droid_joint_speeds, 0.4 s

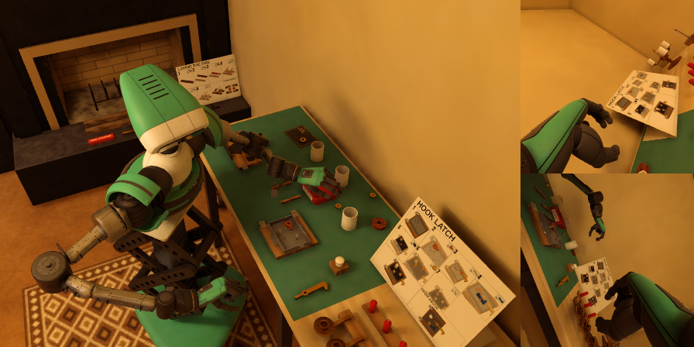R joints 103 113 -108 126 164 -26 -122, 444 -318 183, 74 20 -65, 25 81 53, 20, tips 15 22 124, 15 71 125, 6 43 74, -10 40 66, -21 40 59. L joints 40 41 -37 126 -9 -68 41, 587 163 222, 70 19 -68, -71 19 -68, 38, tips 15 -19 124, 24 -73 126, 7 -73 125, -10 -40 66, -21 -39 60. Torso joints 230. Base. Camera 819 -992 1389, -30 68 -68, 93 38 -3

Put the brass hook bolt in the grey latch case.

[0.00, 0.00, -0.01, 0.00, 0.00, 0.00, -0.01, 0.78, 0.000, 0.000, 0.000, 0.000, 0.000, 0.000, 0.000, 0.000, 0.000, 0.000, 0.000, 0.000, 0.000, 0.000, 0.000, 0.44, -0.48, -0.33, -0.47, 0.71, -0.29, -0.51, 0.67, 0.000, -0.008, 0.000, 0.000, 0.000, -0.002, 0.000, 0.003, 0.000, 0.000, -0.001, 0.001, -0.001, 0.000, 0.003, 0.002, 0.000, 0.000, 0.000]
